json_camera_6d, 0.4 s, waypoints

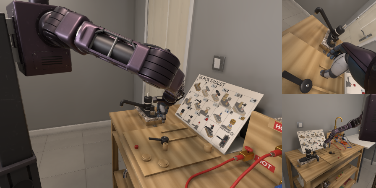R 98 115 822, -2 95 32, -20 -32 93, 45, tips 13 10 104, 18 68 105, 3 68 105, -10 69 102, -23 71 92. Base. Camera 474, 3 -95 -31
{"arm": {"position": [0.098, 0.115, 0.822], "rotation": [-0.980, 0.047, -0.192, -0.197, -0.318, 0.927], "gripper": 0.045, "thumb": [0.013, 0.010, 0.104], "index": [0.018, 0.068, 0.105], "middle": [0.003, 0.068, 0.105], "ring": [-0.010, 0.069, 0.102], "little": [-0.023, 0.071, 0.092]}, "base": [0.000, 0.000, 0.000]}

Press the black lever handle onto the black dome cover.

{"arm": {"position": [0.111, 0.174, 0.785], "rotation": [-0.979, 0.048, -0.196, -0.201, -0.317, 0.927], "gripper": 0.045, "thumb": [0.013, 0.010, 0.104], "index": [0.018, 0.069, 0.105], "middle": [0.003, 0.068, 0.105], "ring": [-0.010, 0.069, 0.102], "little": [-0.023, 0.071, 0.092]}, "base": [0.000, 0.000, 0.000]}
